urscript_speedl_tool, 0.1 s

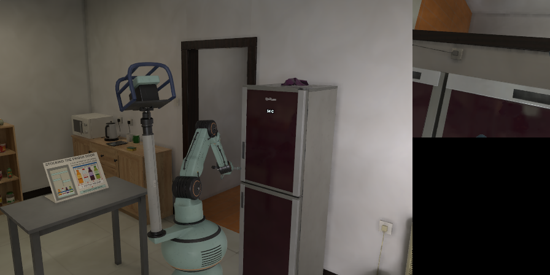R 152 726 2328, 14 31 94, 53 -83 19, 142, tips 0 -82 147, 71 41 147, -71 41 146. Base. Camera 1761, 0 21 98, 100 0 0

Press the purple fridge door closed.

speedl(in_tool([-0.001, -0.016, -0.036, 0.00, 0.00, 0.00]), a=5)
rq_move(0)
set_thumb([0.000, 0.000, 0.000])
set_index([0.000, 0.000, 0.000])
set_middle([0.000, 0.000, 0.000])
set_base([0.000, 0.000, 0.00])
